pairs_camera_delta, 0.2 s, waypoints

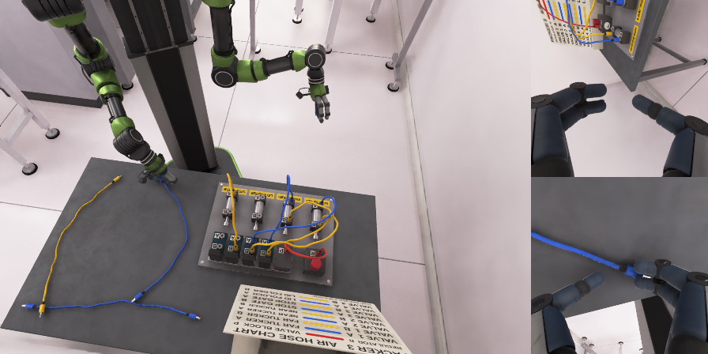R -409 17 1208, -2 51 86, -92 -35 18, 35, tips 0 -27 130, 12 26 131, -12 25 131. L 220 -212 1147, 17 98 -3, 0 3 100, 31, tips 0 24 129, 12 -24 130, -12 -24 130. Base. Camera 1073, 2 -51 -86

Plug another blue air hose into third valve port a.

R: position x=+0 y=-7 z=-12 rotation rx=+0.2 ry=-4.0 rz=-6.6 grip=-5 thumb thumb_x=+0 thumb_y=+3 thumb_z=-1 index index_x=+0 index_y=-2 index_z=-1 middle middle_x=+0 middle_y=-2 middle_z=-1 | L: position x=-1 y=-1 z=+0 rotation rx=+0.2 ry=-0.1 rz=+0.0 grip=+1 thumb thumb_x=+0 thumb_y=+0 thumb_z=+0 index index_x=+0 index_y=+0 index_z=+0 middle middle_x=+0 middle_y=+0 middle_z=+0 | base forward=+0 left=+0 turn_left=+0.0
